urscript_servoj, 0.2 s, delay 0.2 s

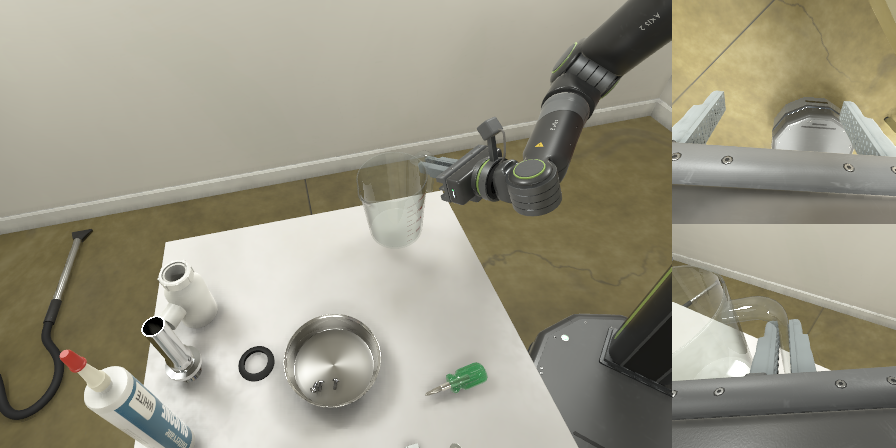R joints -27 26 114 -43 -107 98, 169 -559 143, -26 -90 -34, -97 25 6, 9. L joints 44 8 53 10 -96 5, 641 234 108, 0 0 -100, 0 -100 0, 110. Torso joints 840. Camera 734 -317 640, -52 -45 -73, -57 81 -9
servoj([-0.4770, 0.4546, 1.9948, -0.7509, -1.8641, 1.7075]) # right
rq_move(234) # right
servoj([0.7691, 0.1475, 0.9224, 0.1757, -1.6736, 0.0909]) # left
rq_move(0) # left
set_torso([0.840])

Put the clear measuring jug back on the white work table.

servoj([-0.4315, 0.3737, 1.8676, -0.7935, -1.8442, 1.8769]) # right
rq_move(255) # right
servoj([0.7679, 0.1473, 0.9247, 0.1755, -1.6746, 0.0911]) # left
